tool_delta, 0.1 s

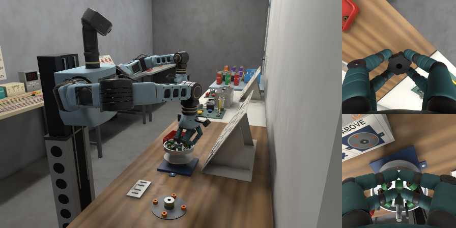R 69 411 905, 0 100 0, -65 0 -76, 0, tips 19 -7 108, 19 7 107, -19 10 110, -19 -10 110. L 57 334 1420, 0 100 0, -34 0 94, 18, tips 19 15 129, 19 -19 131, -19 -14 129, -19 20 131. Base. Camera 517, 0 30 96, 100 0 0

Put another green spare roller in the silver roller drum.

R500500506t500500500i500499500m500495497r500505497 L500500500500500500485t500499499i500508497m499502499r500492498 B500500500
